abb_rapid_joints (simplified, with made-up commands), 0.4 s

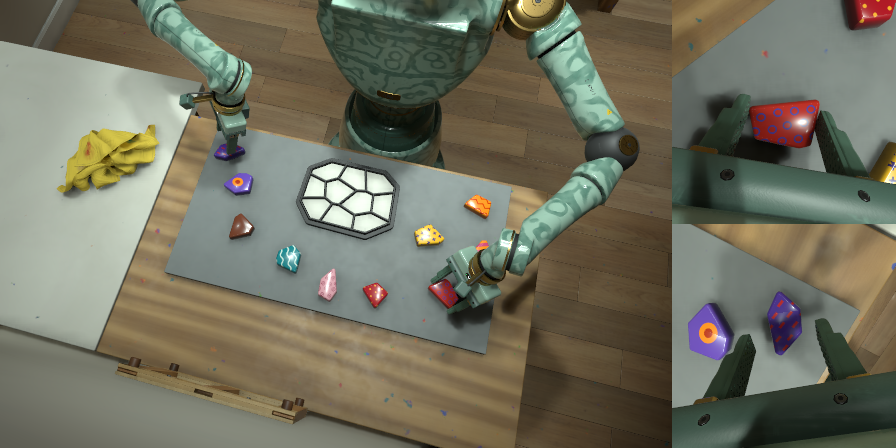R joints 69 74 -68 138 -158 118 71, 389 -337 88, 19 -21 -96, -76 -65 -1, 58. L joints 71 49 -66 89 -122 73 -36, 604 238 49, 32 -37 -87, -76 -65 0, 62. Torso joints 263. Base. Camera 849 97 1097, -30 -12 -95, -28 96 -3
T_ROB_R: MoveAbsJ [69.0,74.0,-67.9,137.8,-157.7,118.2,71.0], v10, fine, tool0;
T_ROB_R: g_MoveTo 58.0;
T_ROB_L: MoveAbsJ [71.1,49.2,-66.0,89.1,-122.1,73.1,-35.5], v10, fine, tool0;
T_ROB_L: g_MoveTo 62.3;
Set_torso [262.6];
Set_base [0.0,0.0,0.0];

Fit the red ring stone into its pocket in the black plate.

T_ROB_R: MoveAbsJ [69.0,74.1,-67.8,137.8,-157.6,118.0,71.0], v10, fine, tool0;
T_ROB_L: MoveAbsJ [75.2,48.3,-66.7,100.0,-131.0,79.6,-17.9], v200, fine, tool0;
T_ROB_L: g_MoveTo 57.3;
